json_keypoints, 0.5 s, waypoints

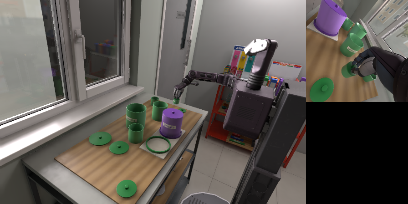R 506 -268 129, 7 14 -99, 47 87 15, 8, tips 13 31 105, 20 51 106, 5 51 106, -9 36 47, -18 35 43. Base. Camera 66 904 667, 43 -79 -43, -85 -52 9
{"arm": {"points": [497.3, -284.7, 248.0, 499.2, -280.5, 127.3, 512.2, -256.2, 131.5], "thumb": [13.3, 30.5, 104.8], "index": [20.0, 50.6, 105.9], "middle": [5.5, 51.5, 106.3], "ring": [-8.9, 35.7, 47.2], "little": [-18.4, 34.8, 42.7]}, "base": [0.0, 0.0, 0.000]}

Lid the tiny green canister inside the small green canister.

{"arm": {"points": [612.1, -269.0, 266.7, 619.8, -265.3, 146.6, 637.4, -256.2, 149.7], "thumb": [13.5, 42.6, 100.6], "index": [19.4, 44.7, 103.6], "middle": [5.3, 44.1, 103.2], "ring": [-9.1, 35.9, 47.1], "little": [-18.1, 34.8, 42.7]}, "base": [0.0, 0.1, 0.000]}
